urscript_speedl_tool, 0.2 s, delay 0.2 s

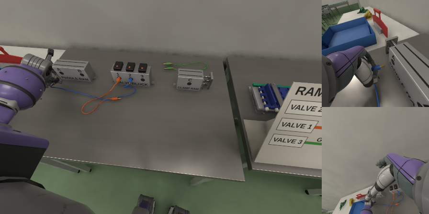R -11 -9 258, -93 23 28, 29 0 96, 96, tips 15 -12 123, 21 106 124, 4 106 125, -13 107 122. L -518 524 485, 11 93 35, 99 -8 -10, 3, tips 18 -34 106, 18 -58 108, 6 -45 63, -10 -43 56. Base. Head 16 57. Camera 565, 0 84 55, 100 0 0

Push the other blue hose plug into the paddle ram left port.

speedl(in_tool([0.000, 0.000, 0.000, 0.00, 0.00, 0.00]), a=5) # right
rq_move(0) # right
set_thumb([0.000, 0.000, 0.000]) # right
set_index([0.000, 0.000, 0.000]) # right
set_middle([0.000, 0.000, 0.000]) # right
set_ring([0.000, 0.000, 0.000]) # right
speedl(in_tool([0.037, 0.001, 0.016, 0.01, -0.01, -0.02]), a=5) # left
rq_move(255) # left
set_thumb([0.000, 0.000, 0.000]) # left
set_index([0.000, 0.000, 0.000]) # left
set_middle([0.000, 0.000, 0.000]) # left
set_ring([0.000, 0.000, 0.000]) # left
set_base([0.000, 0.000, 0.00])
set_head([0.00, 0.00])
